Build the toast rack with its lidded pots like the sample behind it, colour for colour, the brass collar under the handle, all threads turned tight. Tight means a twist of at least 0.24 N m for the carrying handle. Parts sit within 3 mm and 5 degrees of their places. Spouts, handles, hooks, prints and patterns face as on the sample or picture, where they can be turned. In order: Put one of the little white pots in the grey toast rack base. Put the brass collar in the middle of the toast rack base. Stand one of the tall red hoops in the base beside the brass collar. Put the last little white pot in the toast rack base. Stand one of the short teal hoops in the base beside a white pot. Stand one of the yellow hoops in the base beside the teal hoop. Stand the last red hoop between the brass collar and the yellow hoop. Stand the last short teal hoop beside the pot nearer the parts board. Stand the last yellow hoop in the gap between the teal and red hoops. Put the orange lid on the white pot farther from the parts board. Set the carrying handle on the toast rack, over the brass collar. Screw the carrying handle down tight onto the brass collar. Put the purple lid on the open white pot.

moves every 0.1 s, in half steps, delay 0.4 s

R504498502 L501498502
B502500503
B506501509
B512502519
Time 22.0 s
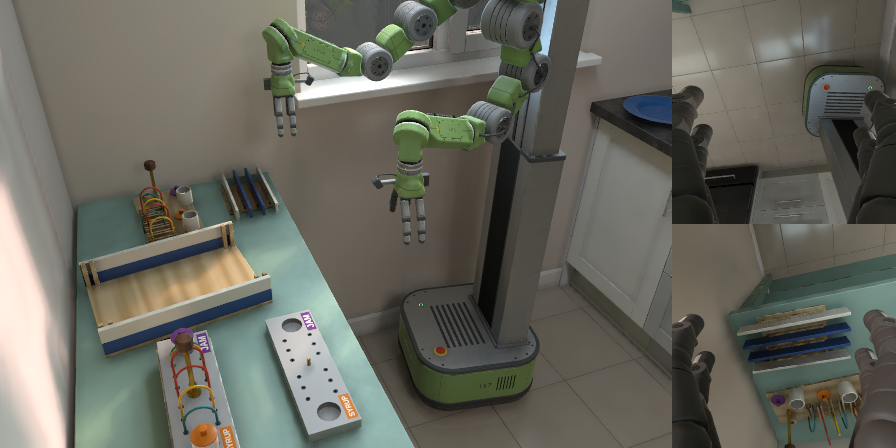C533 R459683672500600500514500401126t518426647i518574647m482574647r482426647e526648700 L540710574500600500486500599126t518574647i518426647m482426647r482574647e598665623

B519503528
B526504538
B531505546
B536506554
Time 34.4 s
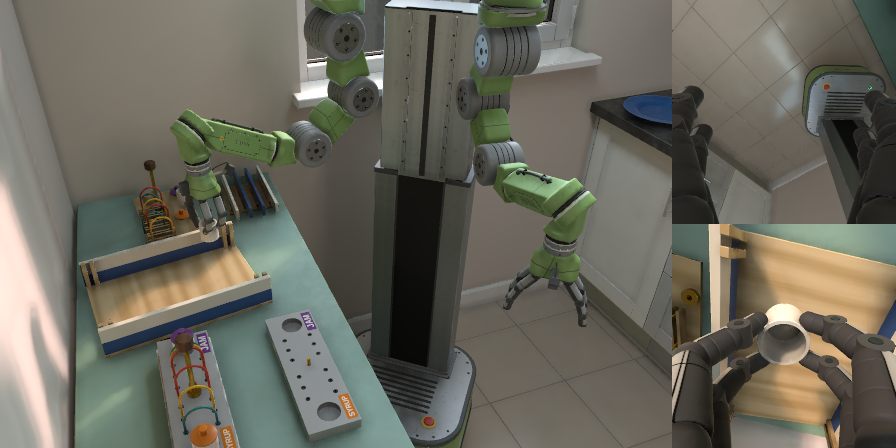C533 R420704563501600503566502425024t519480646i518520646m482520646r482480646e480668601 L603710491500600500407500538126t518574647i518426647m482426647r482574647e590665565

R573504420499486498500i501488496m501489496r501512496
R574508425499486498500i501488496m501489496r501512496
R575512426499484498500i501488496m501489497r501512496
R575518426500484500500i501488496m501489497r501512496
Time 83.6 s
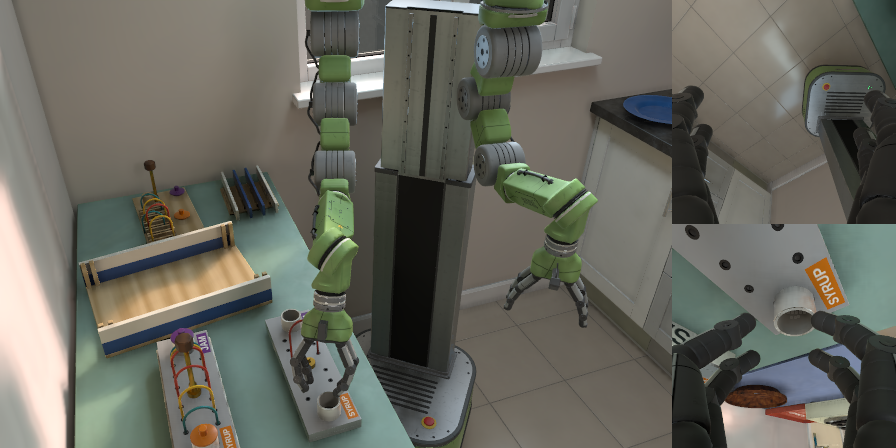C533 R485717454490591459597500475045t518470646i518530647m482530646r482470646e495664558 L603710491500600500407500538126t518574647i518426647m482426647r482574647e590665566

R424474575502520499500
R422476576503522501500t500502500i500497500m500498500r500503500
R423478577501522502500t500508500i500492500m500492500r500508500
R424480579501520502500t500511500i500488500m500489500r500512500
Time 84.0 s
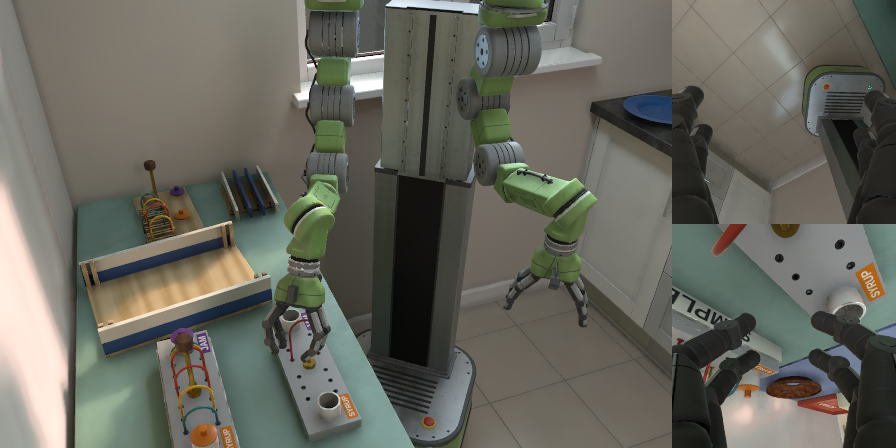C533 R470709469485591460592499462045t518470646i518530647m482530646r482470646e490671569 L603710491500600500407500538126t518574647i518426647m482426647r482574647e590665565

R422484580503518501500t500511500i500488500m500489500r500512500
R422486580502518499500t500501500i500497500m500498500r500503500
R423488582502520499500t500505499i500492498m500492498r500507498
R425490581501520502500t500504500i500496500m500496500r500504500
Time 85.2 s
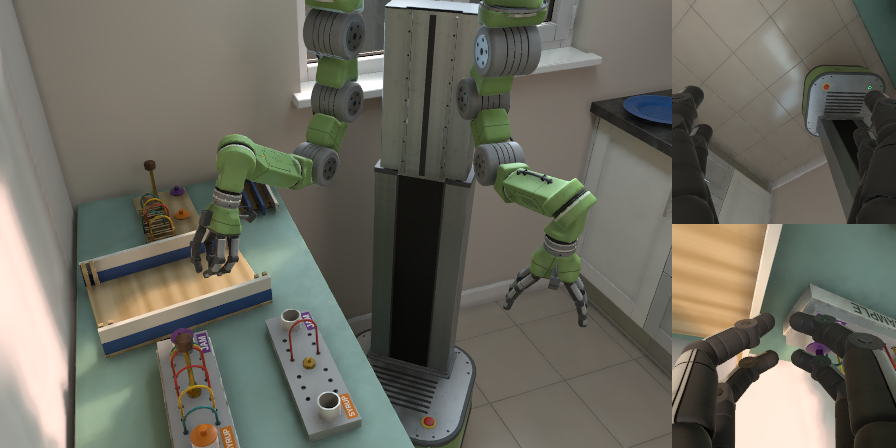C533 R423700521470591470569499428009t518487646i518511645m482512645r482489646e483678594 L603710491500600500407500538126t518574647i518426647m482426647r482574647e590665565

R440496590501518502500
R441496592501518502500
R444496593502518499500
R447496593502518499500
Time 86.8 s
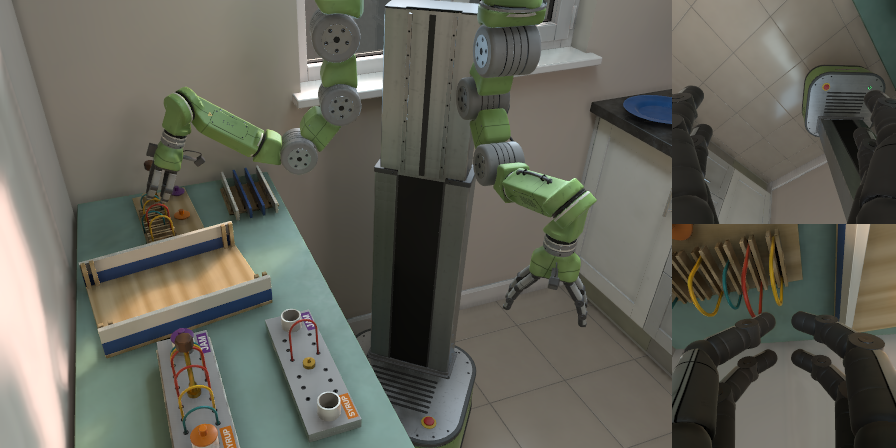C533 R377701603461592491521499402013t518486647i518514647m482514646r482486647e471677612 L603710491500600500407500538126t518574647i518426647m482426647r482574647e590665565

R465536592503522501500
R467544584503520501500
R477548558500514500500
R489544535500508500500
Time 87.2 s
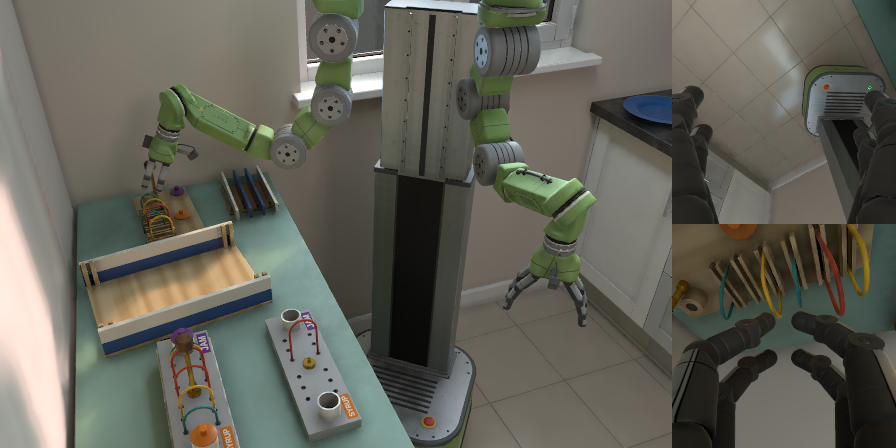C533 R369706624460591496506499400013t518486647i518514647m482514646r482486647e465676617 L603710492500600500407500538126t518574647i518426647m482426647r482574647e590665565

R498526515501504502500
R500508504
hold
hold
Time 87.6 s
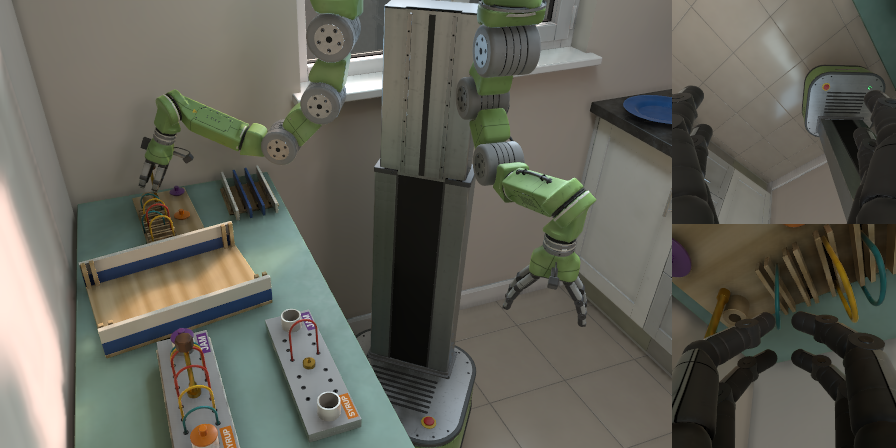C533 R363716637461592501495499400013t518486647i518514647m482514646r482486647e462675621 L603710492500600500407500538126t518574647i518426647m482426647r482574647e590665565

hold
hold
R504498500
hold
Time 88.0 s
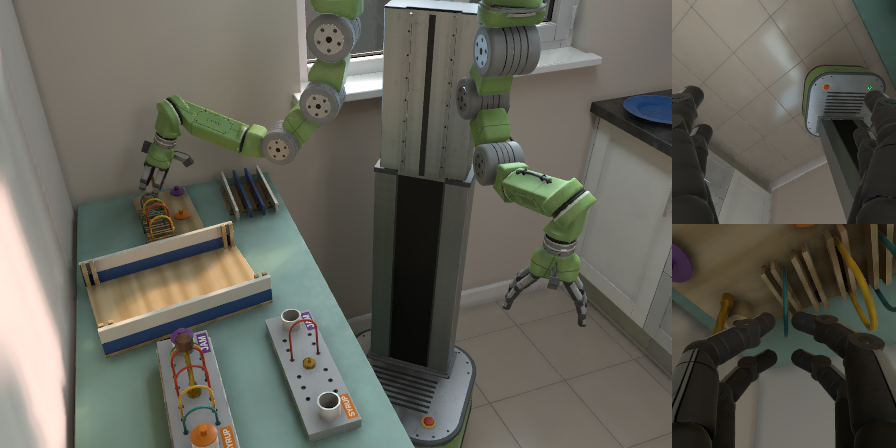C533 R363717638460592501495499400013t518486647i518514647m482514646r482486647e462675621 L603710492500600500407500538126t518574647i518426647m482426647r482574647e590665565

hold
hold
R502512499
R502528499501500502500
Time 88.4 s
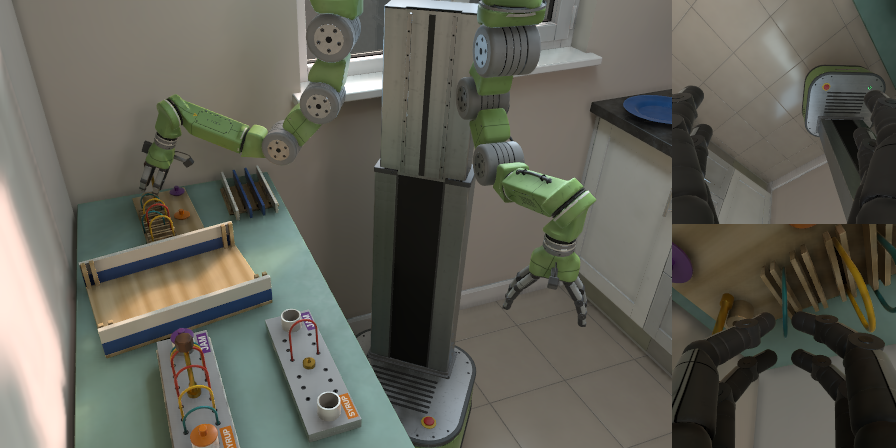C533 R363717638460592501495499400013t518486647i518514647m482514646r482486647e462676620 L603710492500600500407500538126t518574647i518426647m482426647r482574647e590665565

R504534500
R504528500
R503514501
hold
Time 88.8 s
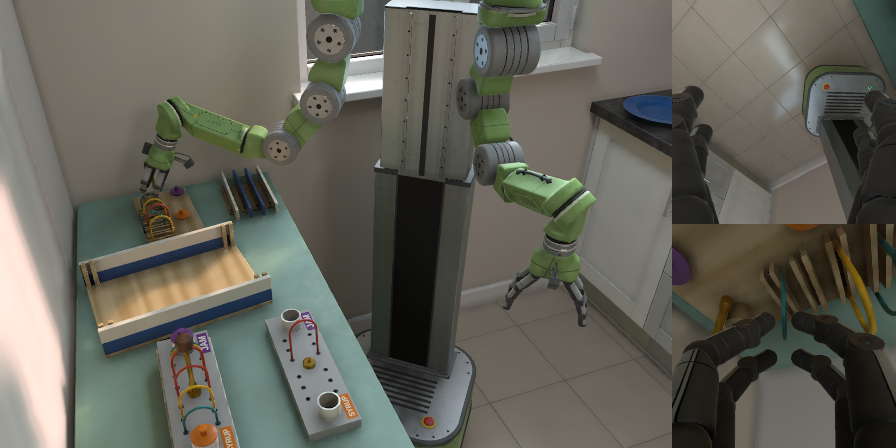C533 R363720638459591502495500400013t518486647i518514647m482514646r482486647e463676620 L603710492500600500407500538126t518574647i518426647m482426647r482574647e590665565

hold
Rt500503500i500497500m500498501r500503500
Rt500505500i500495500m500496501r500505500
Rt500505500i500495500m500495500r500505500
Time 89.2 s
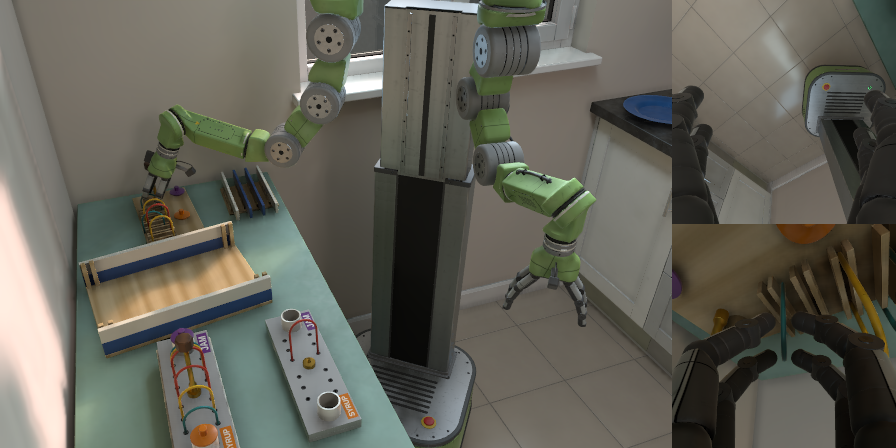C533 R364724637459591502495500400013t518486647i518514647m482514646r482486647e464677620 L603710492500600500407500538126t518574647i518426647m482426647r482574647e590665565

Rt500505500i500495500m500494500r500505500
Rt500505500i500495500m500494500r500505500
Rt500501499i500499499m500499499r500501499
Rt500504498i500493497m500494497r500506497
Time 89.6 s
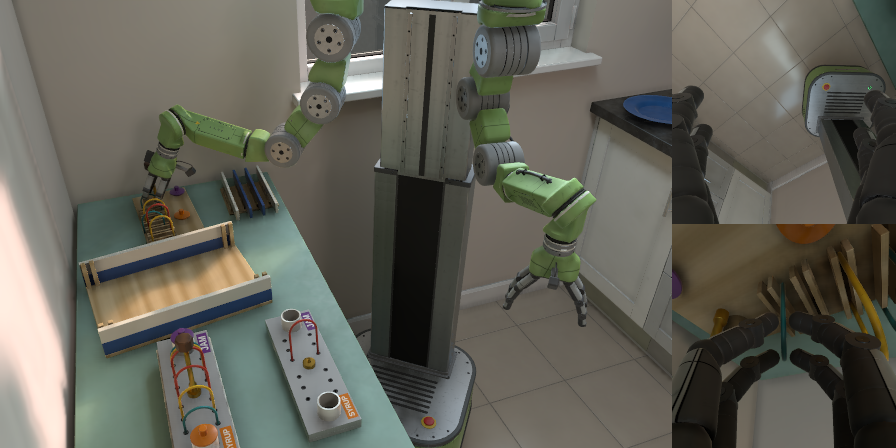C533 R364724637459591502495500400004t518490647i518510647m482511647r482489647e464677620 L603710492500600500407500538126t518574647i518426647m482426647r482574647e590665565

R501500502t500507496i500488494m500489494r500511494
R501498502i500489495r500511495
R503486501r500510496
R503472501i500491496
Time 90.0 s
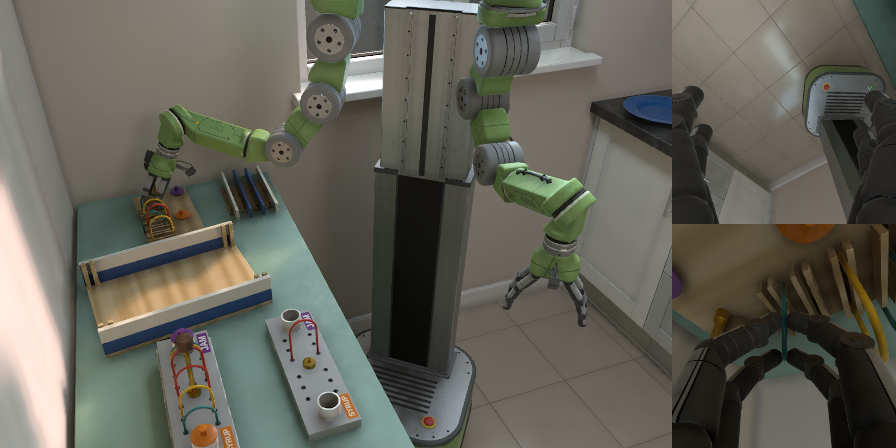C533 R364724637459591502495500400001t518492647i518509647m482509647r482491647e464677620 L603710492500600500407500538126t518574647i518426647m482426647r482574647e590665565

R502464499
R503464501
R503476501
R501492502
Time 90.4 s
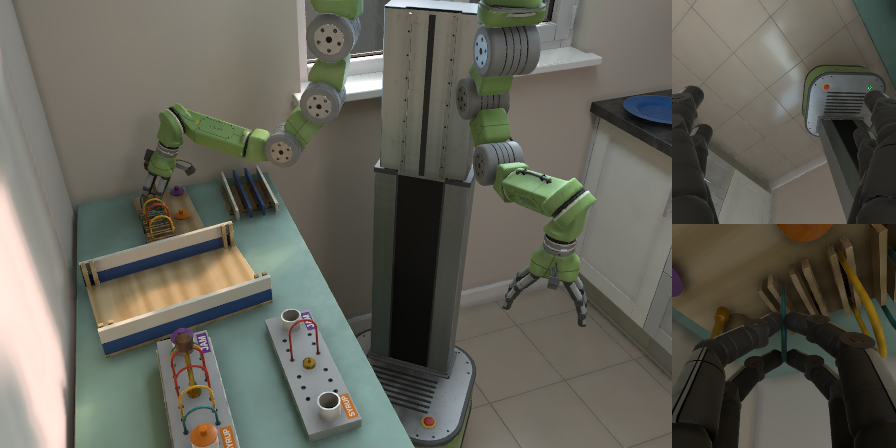C533 R364722637459591502495500400000t518493646i518508646m482508646r482492646e464677620 L603710492500600500407500538126t518574647i518426647m482426647r482574647e590665565

hold
hold
R507476496
R511454487
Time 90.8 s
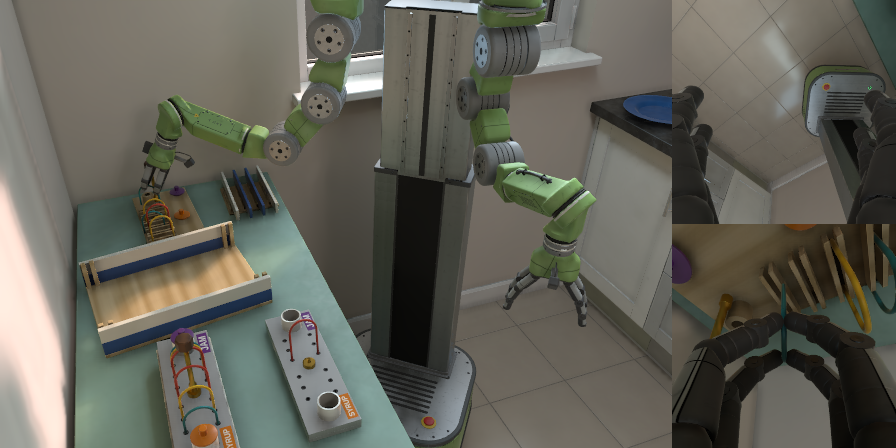C533 R364717637459591502495500400000t518493646i518508646m482508646r482492646e463676620 L603710492500600500407500538126t518574647i518426647m482426647r482574647e590665565

R521436466500498500500
R535432446500496500500
R539436434500494500500
R541444428499494498500
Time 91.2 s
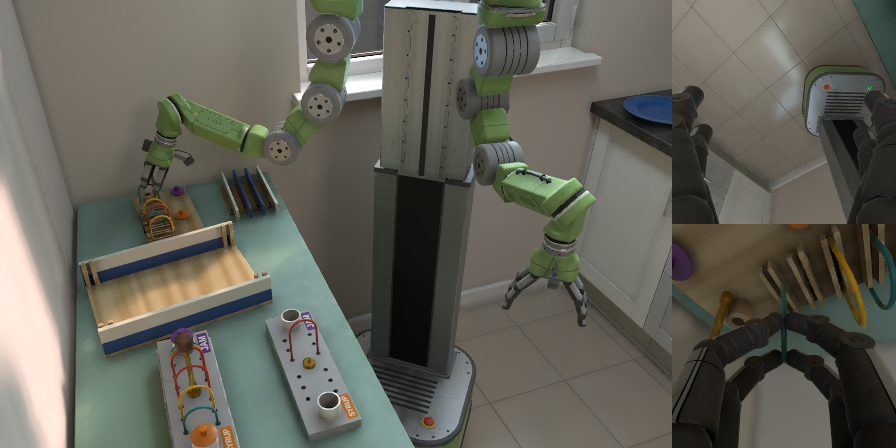C533 R364712636459591502495500400000t518493646i518508646m482508646r482492646e463675620 L603710492500600500407500538126t518574647i518426647m482426647r482574647e590665565

R543452420499494498500
R545456412497494499500
R545464405497492499500
R546470402499492498500
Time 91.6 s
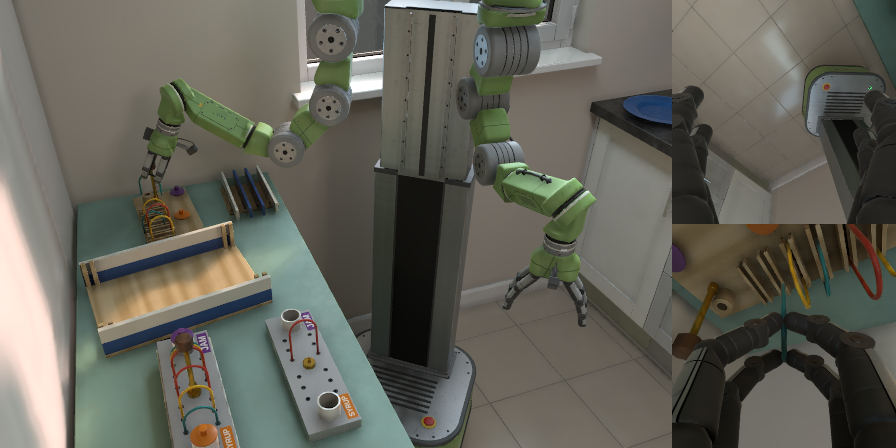C533 R372699623459591501498500400000t518493646i518508646m482508646r482492646e467675616 L603710492500600500407500538126t518574647i518426647m482426647r482574647e590665565

R544478399499494498500
R544486399499494498500
R545492397497494499500
R545496397497494499500
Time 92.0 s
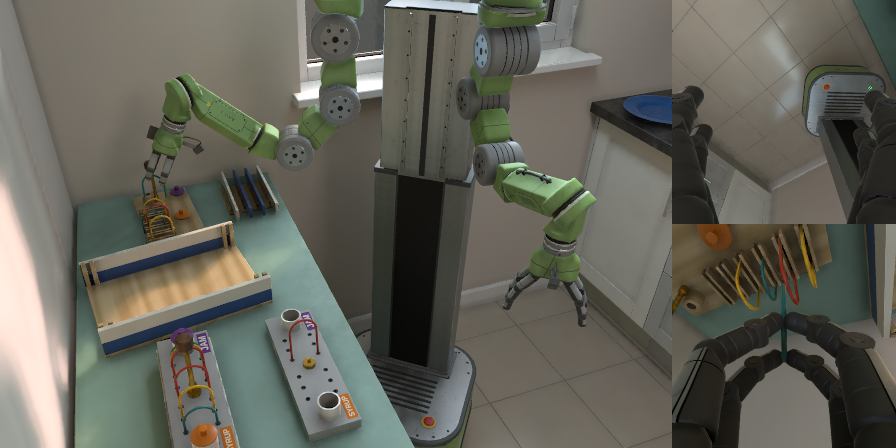C533 R380691603459591498503500400000t518493646i518508646m482508646r482492646e471675610 L603710492500600500407500538126t518574647i518426647m482426647r482574647e590665565

R547500401497494499500
R548502403499494498500
R551504403499494498500
R554506404497494499500
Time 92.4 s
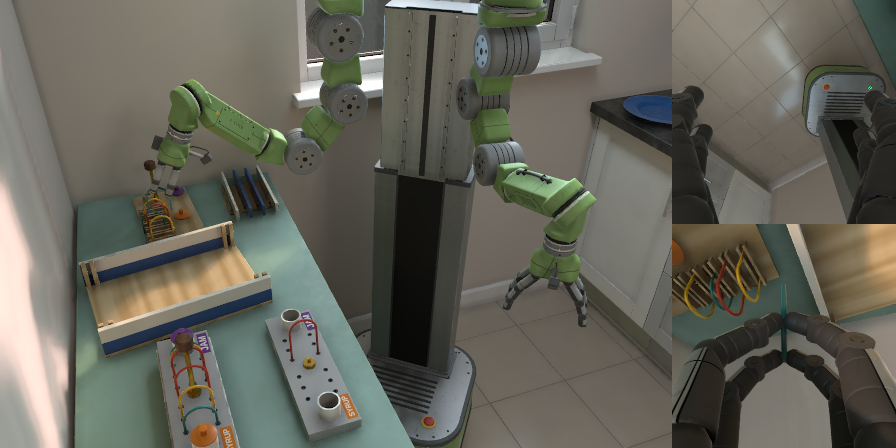C533 R389689580459591496507499400000t518493646i518508646m482508646r482492646e475675605 L603710491500600500407500538126t518574647i518426647m482426647r482574647e590665565

R557508405497494499500
R556508407
R559510408497494499500
R561510409
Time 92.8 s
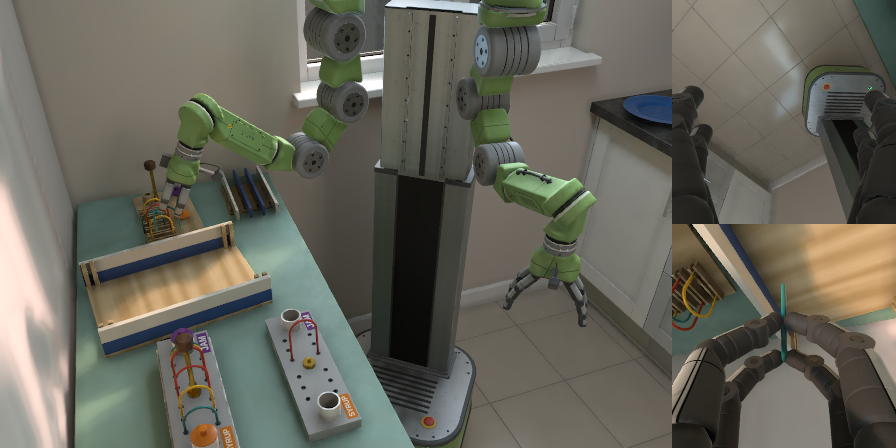C533 R400691558460591494511499401000t518493646i518508646m482508646r482492646e478675599 L603710491500600500407500538126t518574647i518426647m482426647r482574647e590665565

R563510410497494499500
R565510414499494498500
R566510416499494498500
R567512414497494499500
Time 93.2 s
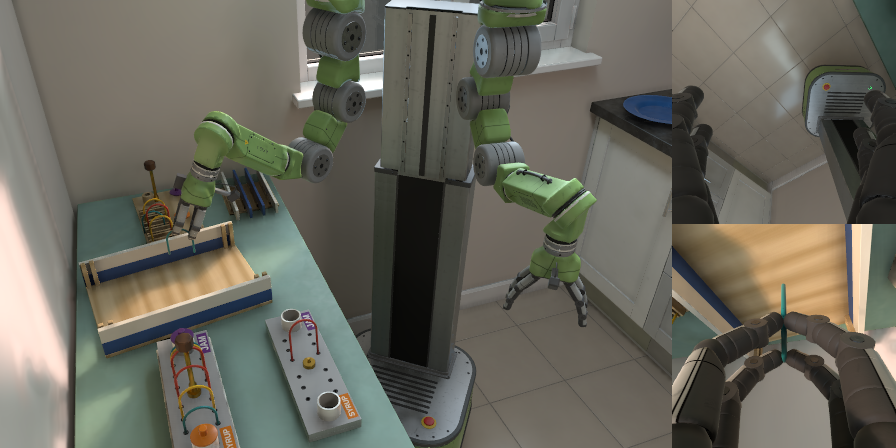C533 R412693538460591493514498401000t518493646i518508646m482508646r482492646e480675593 L603710491500600500407500538126t518574647i518426647m482426647r482574647e590665565

R568512416497494499500
R572512419
R573512420497494499500
R573514420497494499500
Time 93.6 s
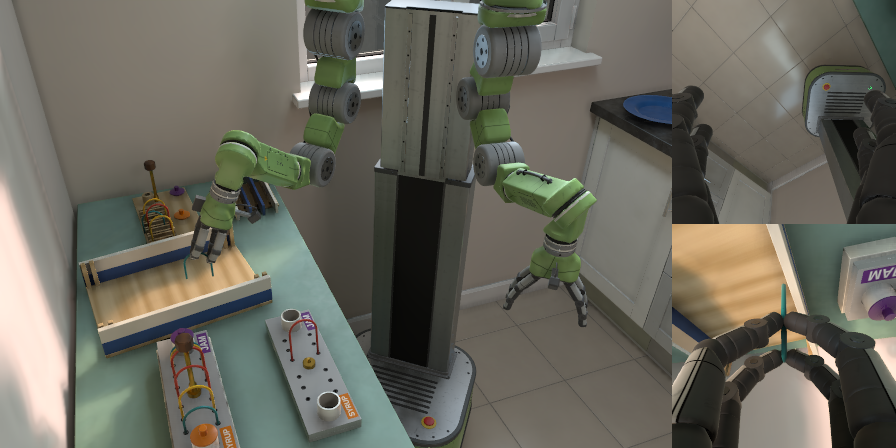C533 R426696518461591491518498402000t518493646i518508646m482508646r482492646e482674584 L603710491500600500407500538126t518574647i518426647m482426647r482574647e590665565

R575514424499494498500
R578514424499494498500
R580516428497494499500
R582516431497494499500
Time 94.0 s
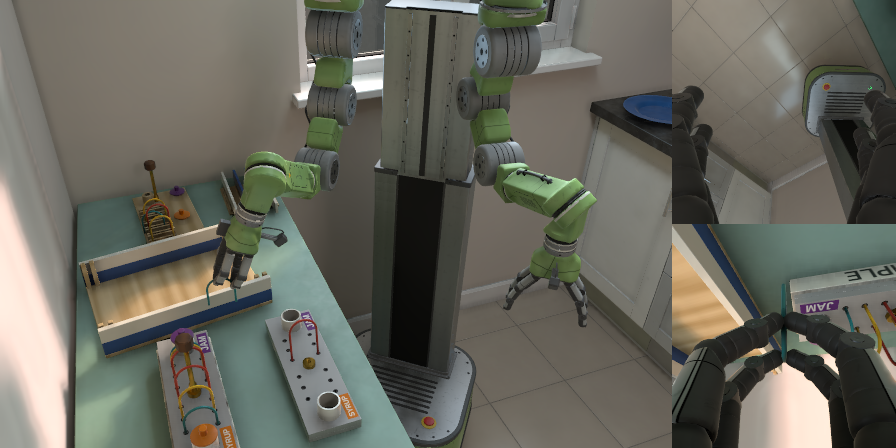C533 R441699500461591489521497402000t518493646i518508646m482508646r482492646e486672575 L603710491500600500407500538126t518574647i518426647m482426647r482574647e590665565

R584518435497494499500
R585518436496492498500
R586520438
R587524442499494498500
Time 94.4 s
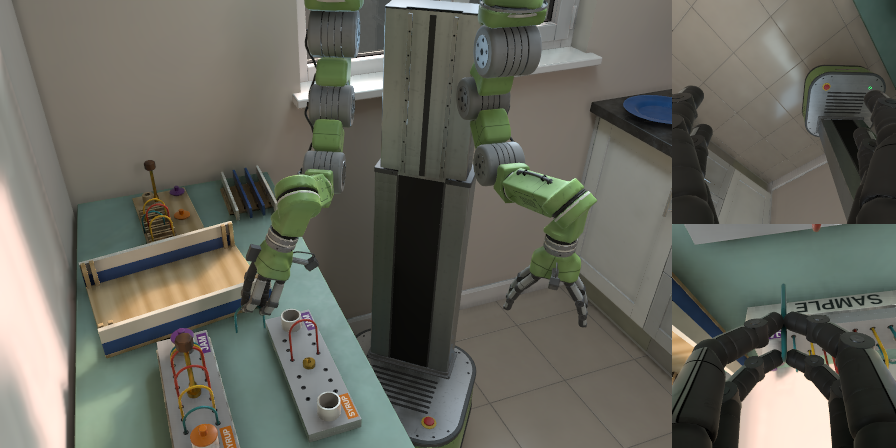C533 R458703483462591487525497403000t518493646i518508646m482508646r482492646e491668565 L603710491500600500407500538126t518574647i518426647m482426647r482574647e590665566

R584532446499492498500
R579538452
R557542467496496498500
R533542482
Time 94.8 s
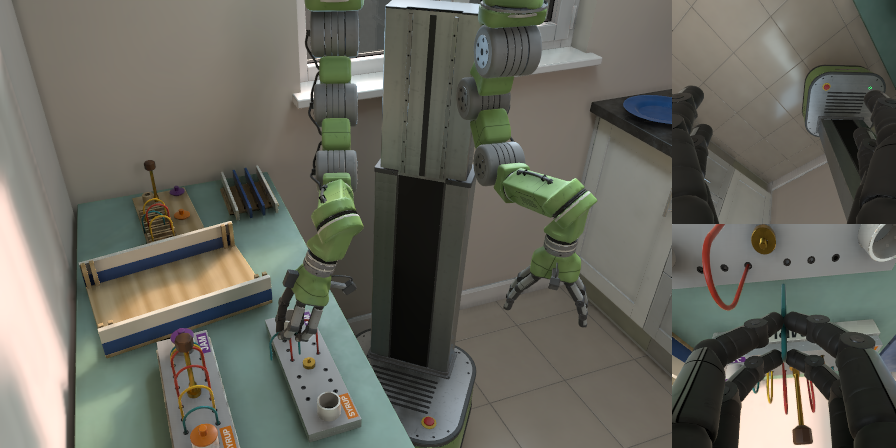C533 R477707469462592486529497404000t518493646i518508646m482508646r482492646e498661555 L603710491500600500407500538126t518574647i518426647m482426647r482574647e590665566

R511528495
R501508502499498498500
hold
hold
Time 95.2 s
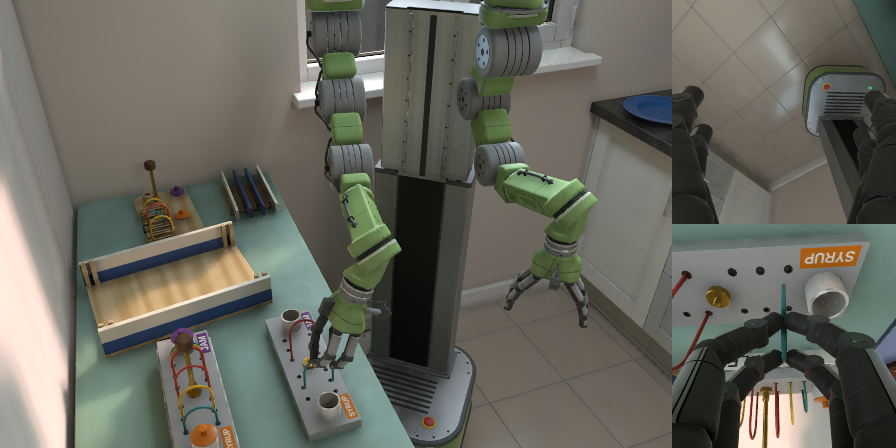C533 R490716461463592484532496405000t518493646i518508646m482508646r482492646e504655548 L603710491500600500407500538126t518574647i518426647m482426647r482574647e590665566

hold
Rm500491496
R497498502
R495498503
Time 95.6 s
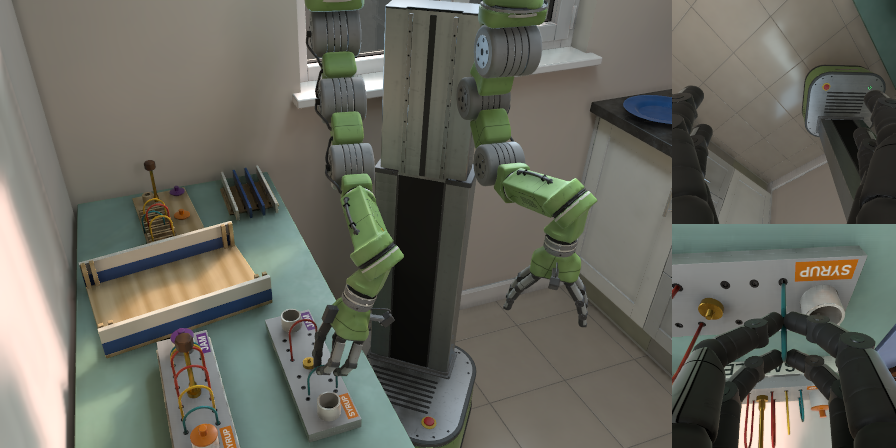C533 R490718460464592483532495405000t518493646i518508646m482508646r482492646e504655548 L603710491500600500407500538126t518574647i518426647m482426647r482574647e590665566

hold
hold
hold
R497500502
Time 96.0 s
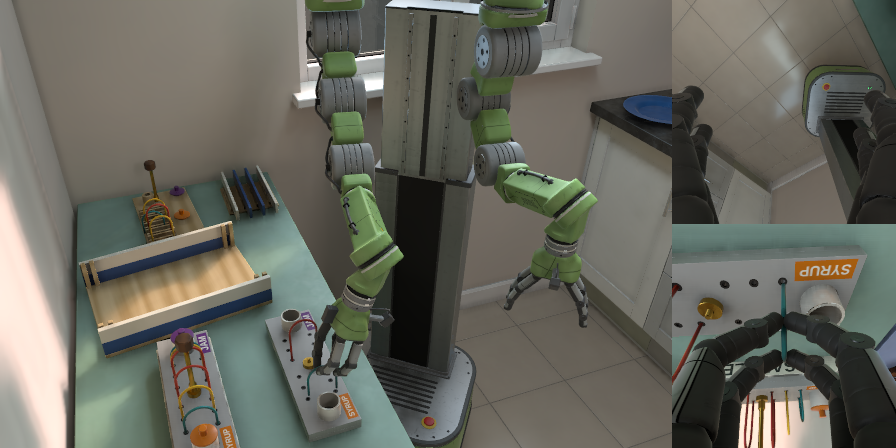C533 R490718460464592483532495406000t518493646i518508646m482508646r482492646e504655548 L603710491500600500407500538126t518574647i518426647m482426647r482574647e590665566

R497502502501500497500
R497504502
R497506502
R496506505499500498500
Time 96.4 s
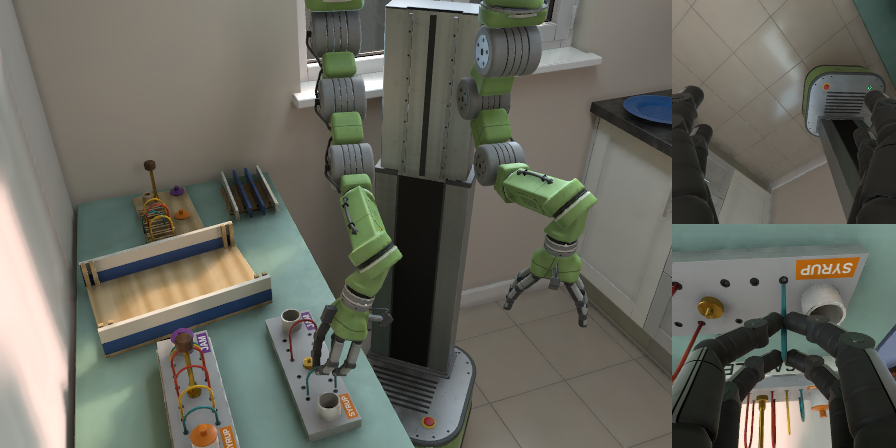C533 R490718460464592483532495406000t518493646i518508646m482508646r482492646e504655548 L603710491500600500407500538126t518574647i518426647m482426647r482574647e590665566

R498504504
R499506503
R499506503
R500504504
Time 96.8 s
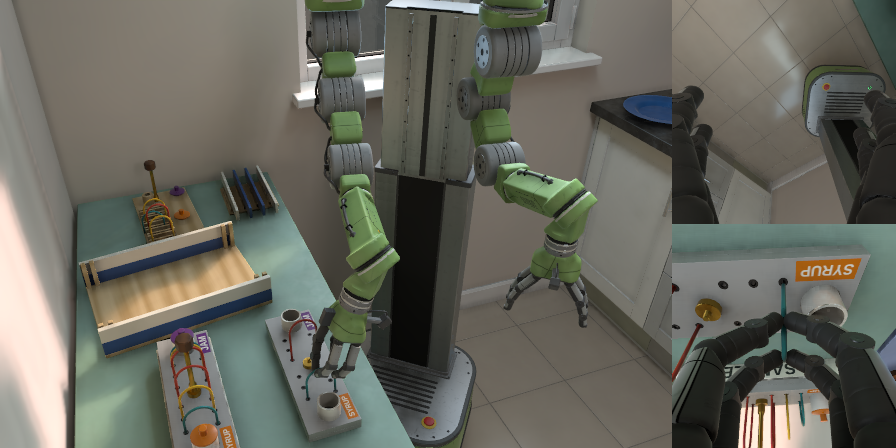C533 R489719460465592483532495406000t518493646i518508646m482508646r482492646e503655548 L603710491500600500407500538126t518574647i518426647m482426647r482574647e590665566

hold
hold
R498498504
hold
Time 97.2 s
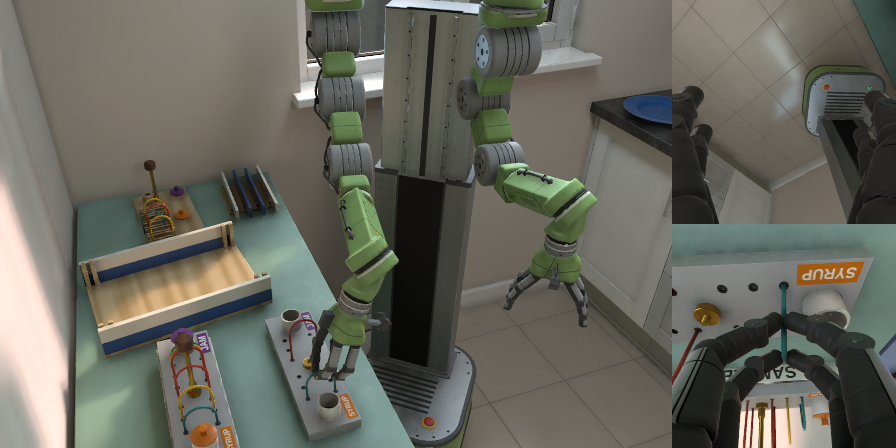C533 R489721460466592483532495406000t518493646i518508646m482508646r482492646e503655548 L603710491500600500407500538126t518574647i518426647m482426647r482574647e590665566

hold
hold
hold
hold
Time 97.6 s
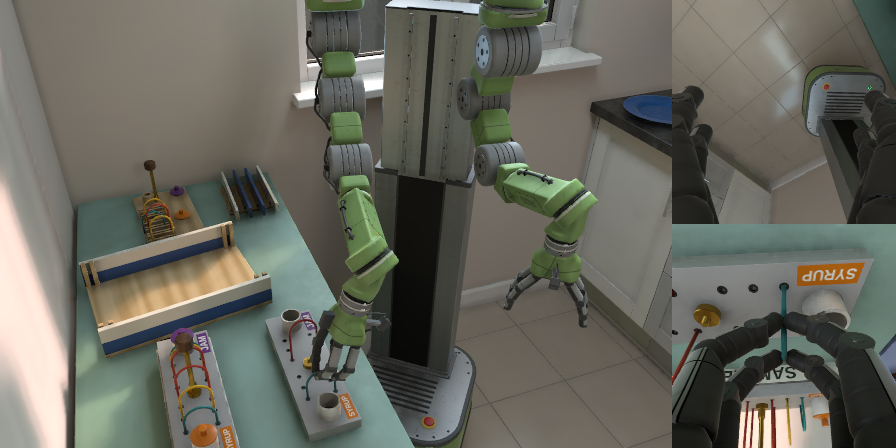C533 R489721460466592483532495406000t518493646i518508646m482508646r482492646e503655548 L603710491500600500407500538126t518574647i518426647m482426647r482574647e590665566

R499500505496498498500
R499502505492494498500
R498504504489492497500
R499504503486492497500
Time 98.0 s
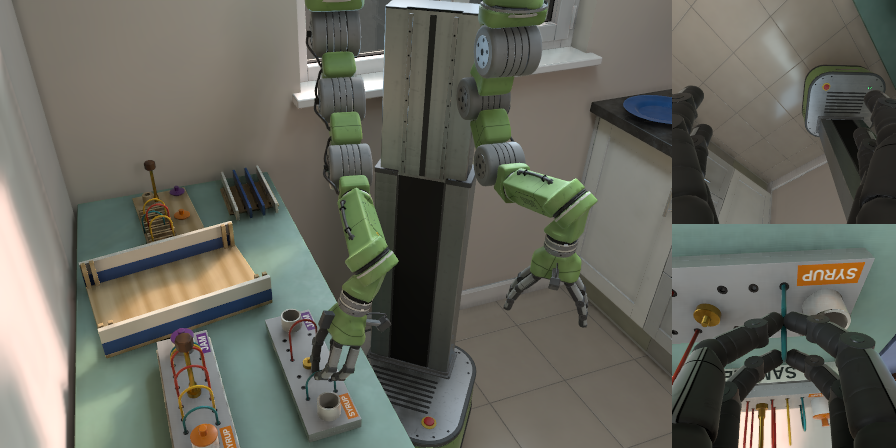C533 R489721460466592483532495406000t518493646i518508646m482508646r482492646e503655548 L603710491500600500407500538126t518574647i518426647m482426647r482574647e590665566

R501506502489494497500
R500508500495494499500t500505498i500493497m500493497r500508497
R500504500497496499500t500502499i500497499m500498499r500503499
Rt500499500i500501500m500501500r500499500
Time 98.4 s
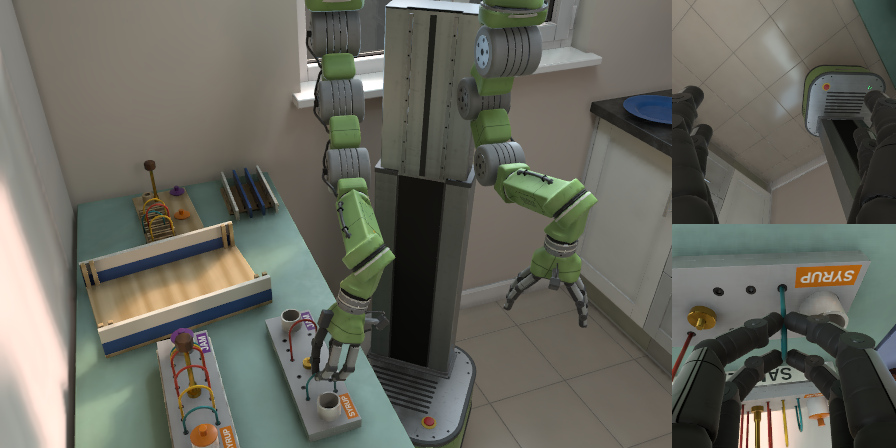C533 R489722460469592475537487408000t518493646i518508646m482508646r482492646e502661553 L603710491500600500407500538126t518574647i518426647m482426647r482574647e590665566

Rt500498500i500501500m500501500r500498500
Rt500498500i500501500m500501500r500498500
Rt500498500i500502500m500502500r500497500
Rt500496500i500504500m500504500r500496500
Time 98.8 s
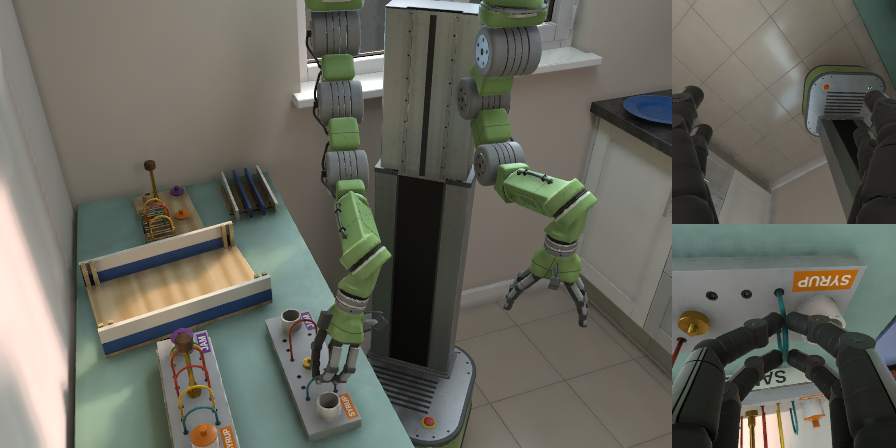C533 R490723460470591471539485409001t518492646i518509647m482510647r482491646e502663555 L603710491500600500407500538126t518574647i518426647m482426647r482574647e590665565

hold
Rt500497500
hold
Ri500501500
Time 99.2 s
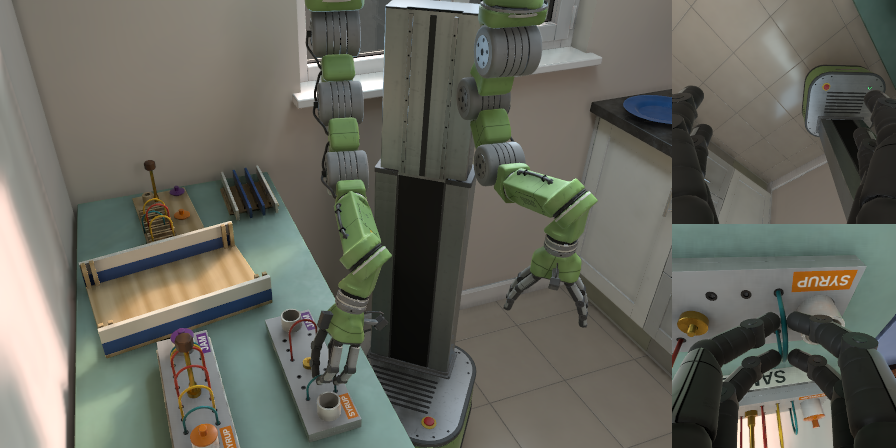C533 R490723460470591471539484409007t518489646i518512647m482512647r482488646e502663555 L603710491500600500407500538126t518574647i518426647m482426647r482574647e590665566

hold
hold
hold
R498486504
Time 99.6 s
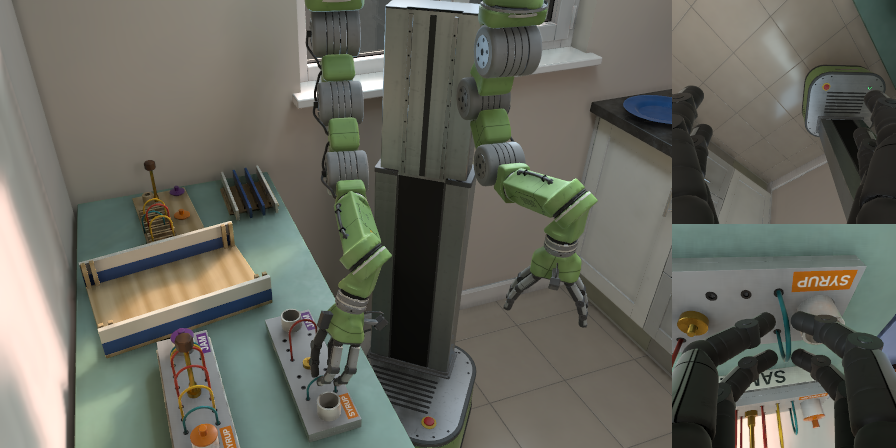C533 R490723460470591471539485409012t518486646i518514647m482514647r482486646e502663555 L603710491500600500407500538126t518574647i518426647m482426647r482574647e590665566

R497472507
R493460511
R484454517
R465444531502500499500
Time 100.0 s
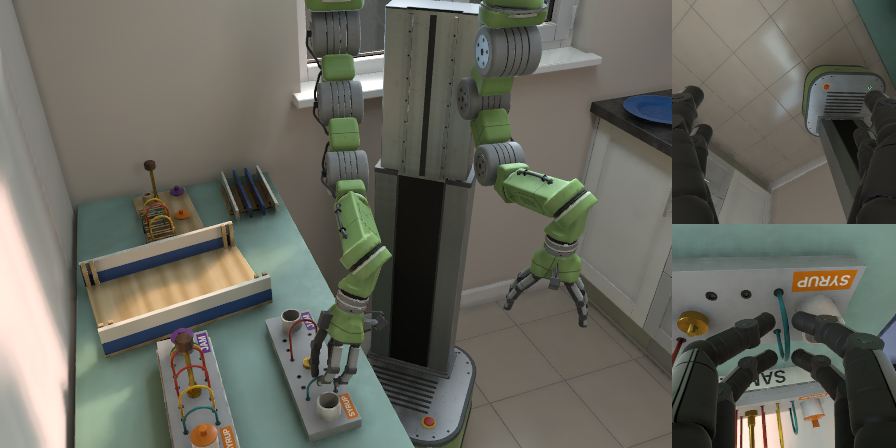C533 R489722460470591471539485409013t518486646i518514647m482514647r482486646e502663555 L603710491500600500407500538126t518574647i518426647m482426647r482574647e590665566

R443442549
R427448561503500498500
R419456568504500500500
R417464572
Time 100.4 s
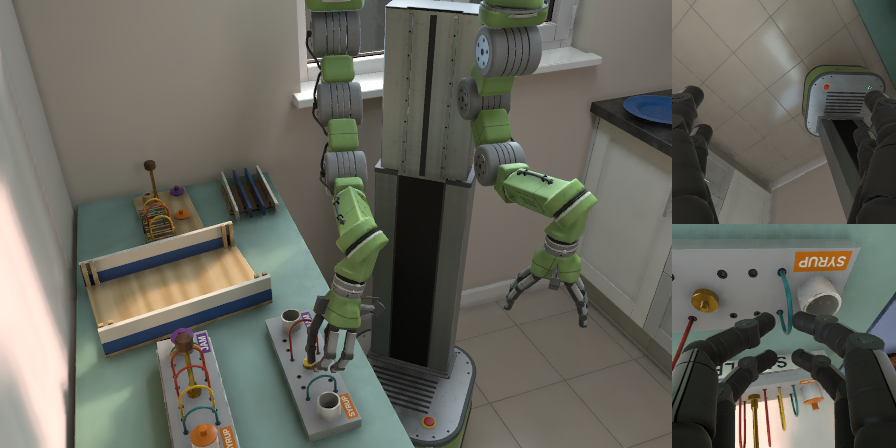C533 R486713463470591471539484409013t518486646i518514647m482514647r482486646e500665558 L603710491500600500407500538126t518574647i518426647m482426647r482574647e590665566

R416472574504502500500
R417478576
R419482578504500500500
R421486581505500501500
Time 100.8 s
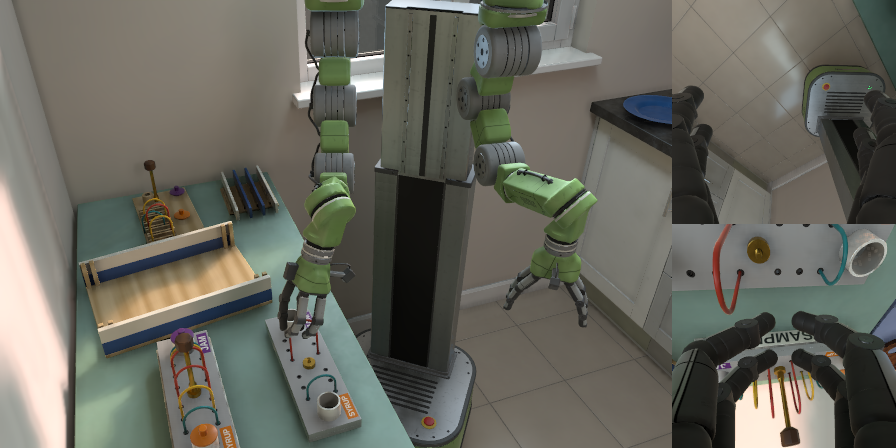C533 R470703477471592473540485409013t518486646i518514647m482514647r482486646e494670567 L603710491500600500407500538126t518574647i518426647m482426647r482574647e590665565

R419490582505500501500
R420492584504500500500
R422494583504502500500
R423498585504502500500
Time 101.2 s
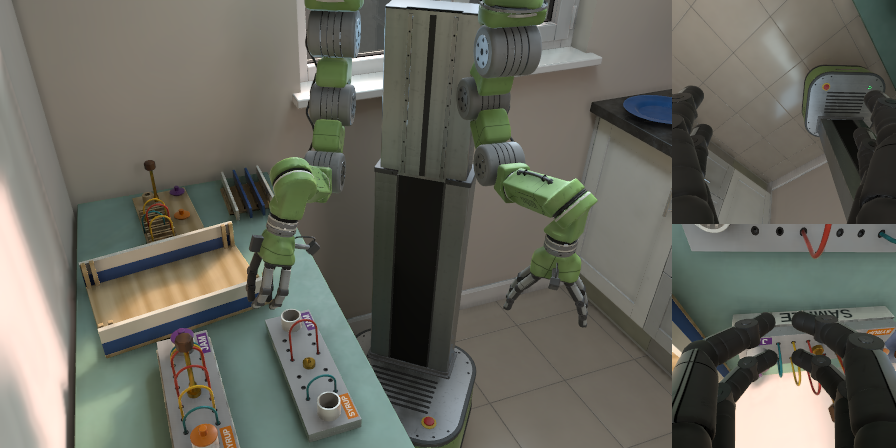C533 R453699494472593475540487409013t518486646i518514647m482514647r482486646e488674577 L603710491500600500407500538126t518574647i518426647m482426647r482574647e590665565

R424500586504500500500
R426500587504500500500
R426500587504500500500
R429502588504500500500
